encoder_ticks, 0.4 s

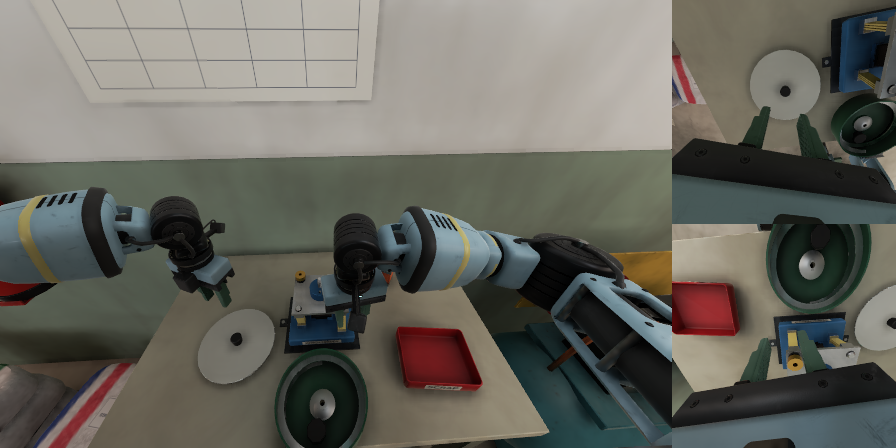R joints 89 22 -82 111 -100 98 78, 372 -48 187, 0 -1 -100, -17 99 -1, 39. L joints 112 50 -109 110 -87 78 -143, 431 248 193, 0 0 -100, -37 -93 0, 39. Torso joints 504. Base. Camera 119 -4 623, 80 -4 -60, -4 -100 0
3056,2299,1116,3312,913,3160,2935,39,3326,2620,809,3305,1060,2935,418,39,504,0,0,2048

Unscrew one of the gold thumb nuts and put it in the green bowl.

3048,2262,1148,3207,899,3177,3443,39,3325,2619,808,3306,1058,2934,420,39,504,0,0,2048
